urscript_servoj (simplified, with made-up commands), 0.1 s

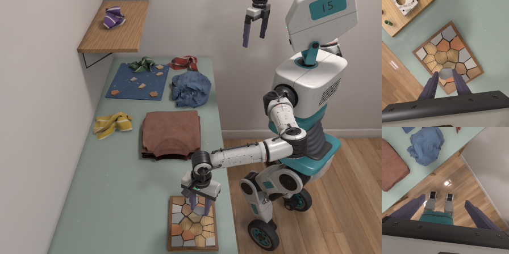R joints 153 8 -116 74 -28 99 -124, 369 -29 374, 0 0 -100, 0 -100 0, 128. L joints 69 137 -86 87 105 -82 57, 22 710 74, 0 0 -100, 95 32 0, 44. Torso joints 272. Base. Camera -406 1189 1060, 53 -53 -67, -71 -71 0
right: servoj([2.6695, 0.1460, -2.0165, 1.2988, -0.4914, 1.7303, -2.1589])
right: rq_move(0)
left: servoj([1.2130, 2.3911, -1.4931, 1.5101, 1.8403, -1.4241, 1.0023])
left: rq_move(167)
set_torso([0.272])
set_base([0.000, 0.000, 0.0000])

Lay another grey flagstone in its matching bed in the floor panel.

left: servoj([1.1907, 2.3883, -1.5089, 1.4676, 1.8675, -1.3981, 1.2823])
left: rq_move(186)
set_base([0.000, 0.000, -0.0001])
